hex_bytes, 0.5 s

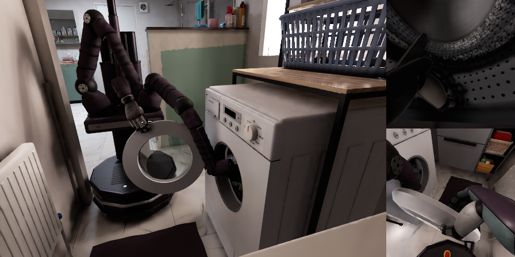R -241 363 981, 40 88 27, 24 19 -95, 37, tips 16 16 140, 22 68 140, 5 68 141, -12 67 136, -27 65 121. L 272 751 896, 11 99 -5, -81 6 -58, 36, tips 15 -17 140, 21 -67 141, 4 -67 141, -13 -68 136, -28 -70 120. Camera 1051, -1 36 93, 100 2 0

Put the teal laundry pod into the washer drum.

7FA8017FE80080080076B81465682480E92D8278029088137FA8D88128008D880791197D5A787C7CC952B0D800800800800800800800800800800800800800800800
